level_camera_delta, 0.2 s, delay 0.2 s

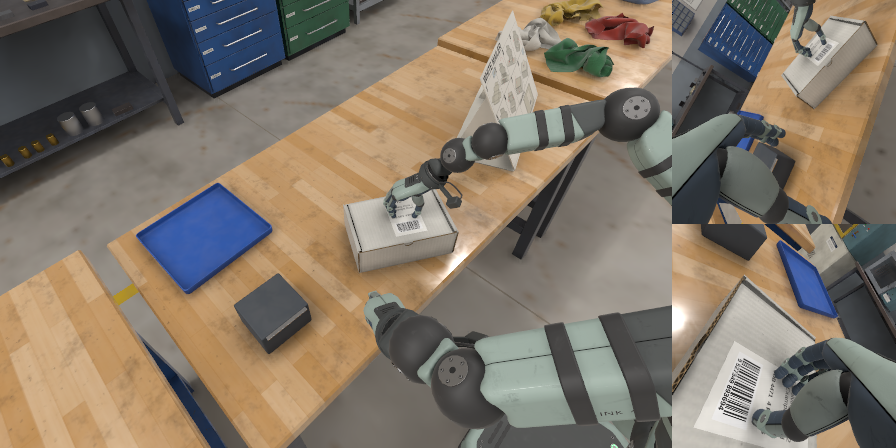R 114 719 634, 0 100 1, -99 0 15, 36, tips 13 15 105, 17 64 105, 4 64 105, -11 64 102. L 44 593 274, -1 100 2, 30 2 -95, 81, tips 12 10 103, 20 -89 104, 5 -89 105, -9 -34 56. Base. Camera 814, -5 76 65, 100 7 0

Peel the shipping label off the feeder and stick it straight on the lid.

R502483490500500499499t500500500i500500500m499499501r500500500 L499501497499500499500t500500500i500500500m500500500r500500500 B500500500
